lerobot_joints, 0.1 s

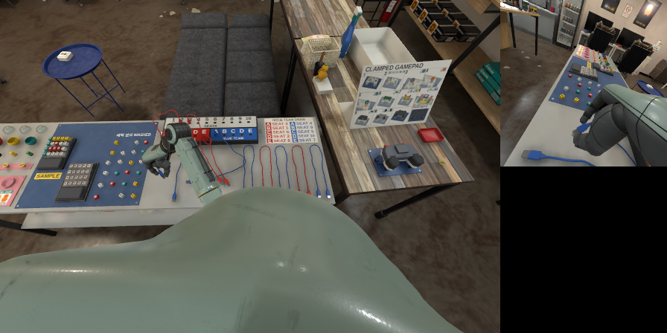R joints -43 19 88 35 -88 -38, 373 471 89, -24 0 -97, -1 100 1, 11, tips 19 35 148, 20 78 151, 8 52 89, -14 49 80. Torso joints 630. Base. Camera 93 15 861, 45 10 -88, 23 -97 0
{"j1.pos": -43.3, "j2.pos": 19.1, "j3.pos": 88.1, "j4.pos": 35.2, "j5.pos": -88.3, "j6.pos": -38.0, "grip.pos": 10, "thumb_x.pos": 19.2, "thumb_y.pos": 34.7, "thumb_z.pos": 148.4, "index_x.pos": 20.3, "index_y.pos": 78.0, "index_z.pos": 150.7, "middle_x.pos": 7.9, "middle_y.pos": 52.3, "middle_z.pos": 89.4, "ring_x.pos": -13.7, "ring_y.pos": 48.6, "ring_z.pos": 79.8, "t1.pos": 629.9, "forward.pos": 0.0, "left.pos": 0.0, "turn_left.pos": 0.0}

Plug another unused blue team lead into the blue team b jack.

{"j1.pos": -45.6, "j2.pos": 15.1, "j3.pos": 89.9, "j4.pos": 34.5, "j5.pos": -85.3, "j6.pos": -37.3, "grip.pos": 3, "thumb_x.pos": 20.2, "thumb_y.pos": 42.6, "thumb_z.pos": 147.4, "index_x.pos": 21.3, "index_y.pos": 70.0, "index_z.pos": 148.7, "middle_x.pos": 7.8, "middle_y.pos": 52.3, "middle_z.pos": 87.4, "ring_x.pos": -13.7, "ring_y.pos": 48.6, "ring_z.pos": 77.8, "t1.pos": 629.9, "forward.pos": 0.0, "left.pos": 0.0, "turn_left.pos": 0.0}
